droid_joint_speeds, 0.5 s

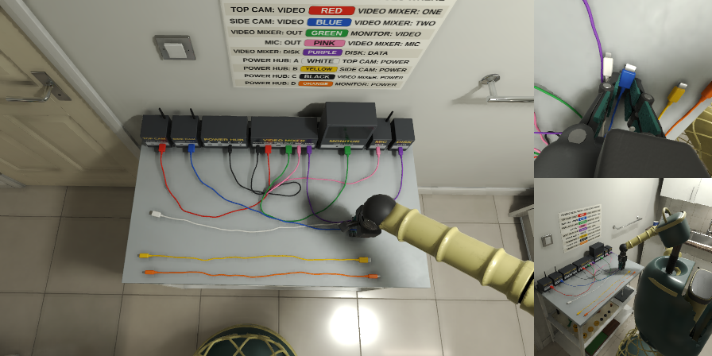R joints 137 63 21 123 -86 -59 142, 577 -405 23, 1 0 -100, -100 9 -1, 20. Torso joints 612. Base. Camera 371 -115 1119, 33 -1 -94, -4 -100 0

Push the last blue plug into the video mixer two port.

[-0.02, -0.21, 0.26, -0.07, 0.25, -0.10, -0.58, 1.00, -0.001, 0.000, 0.000, 0.000]
